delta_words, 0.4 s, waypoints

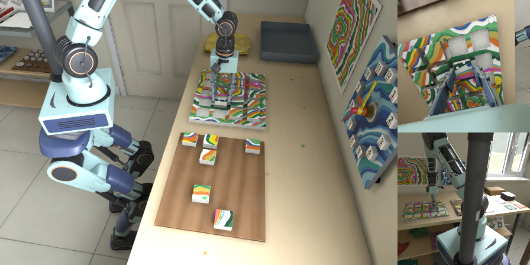R 86 657 864, -1 100 -1, -99 -1 16, 47. Camera 712, 0 70 71, 100 1 0

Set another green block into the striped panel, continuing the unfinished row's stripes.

R down 14 tipaway 0 open 10
